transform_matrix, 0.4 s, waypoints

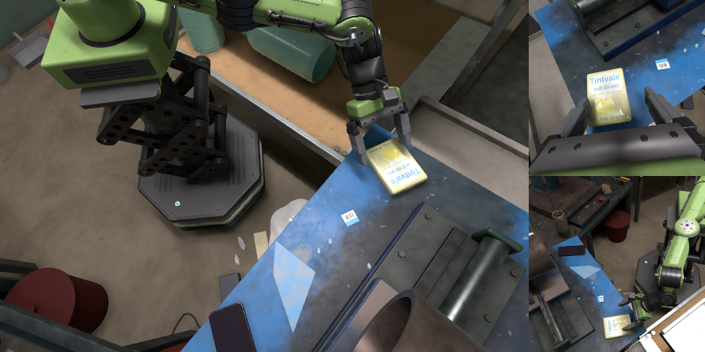R 580 -287 66, 24 -63 -74, -94 -35 0, 94. Camera 368 -583 644, -8 41 -91, 99 -6 -11
matrix: 0.259 -0.937 0.236 0.580 -0.692 -0.350 -0.631 -0.287 0.674 0.000 -0.739 0.066; gripper: 0.094

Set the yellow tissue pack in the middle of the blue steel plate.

matrix: 0.255 -0.936 0.240 0.591 -0.691 -0.351 -0.632 -0.280 0.676 -0.005 -0.737 0.065
